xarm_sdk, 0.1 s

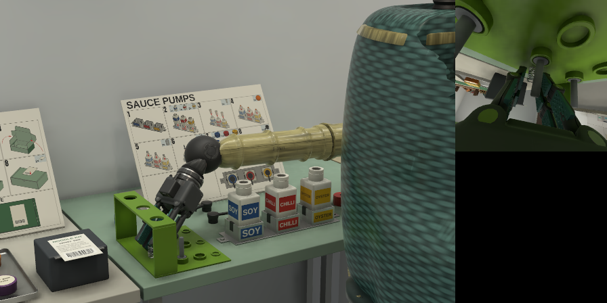R 530 326 40, -29 69 -66, -93 -36 3, 29. Camera -858 918 660, 84 -47 -27, -49 -87 -1
arm.set_servo_cartesian([529.8, 325.9, 39.5, 177.4, 48.7, -70.8])
arm.set_gripper_position(223)

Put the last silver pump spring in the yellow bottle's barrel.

arm.set_servo_cartesian([529.1, 326.3, 39.1, 177.4, 48.7, -70.9])
arm.set_gripper_position(3)
